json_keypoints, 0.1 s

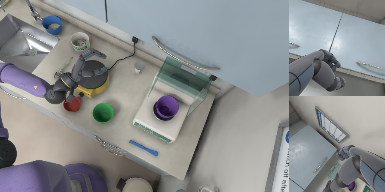R 426 -118 640, 10 99 5, 99 -10 2, 83, tips 17 -11 104, 26 92 107, 7 92 107. L 463 440 566, 99 -6 -9, -11 -70 -71, 30, tips 17 -17 105, 26 -63 106, 7 -63 106. Camera 416 71 1190, 22 31 -92, 94 -32 12
{"right": {"points": [414.1, -237.6, 634.6, 375.4, -113.0, 639.0, 477.5, -123.7, 641.5], "thumb": [16.7, -10.8, 104.2], "index": [26.3, 91.7, 106.6], "middle": [7.2, 91.7, 106.6]}, "left": {"points": [343.5, 447.3, 577.4, 460.0, 422.5, 548.7, 465.5, 457.1, 583.7], "thumb": [16.9, -17.5, 105.2], "index": [26.3, -62.6, 106.2], "middle": [7.2, -62.6, 106.2]}}

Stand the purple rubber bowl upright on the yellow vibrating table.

{"right": {"points": [413.8, -238.2, 634.4, 375.2, -113.6, 638.9, 477.2, -124.3, 641.3]}, "left": {"points": [353.7, 451.5, 547.1, 469.4, 427.3, 514.7, 475.9, 458.7, 552.9], "thumb": [16.9, -17.5, 105.5], "index": [26.3, -62.8, 106.8], "middle": [7.2, -63.2, 105.8]}}
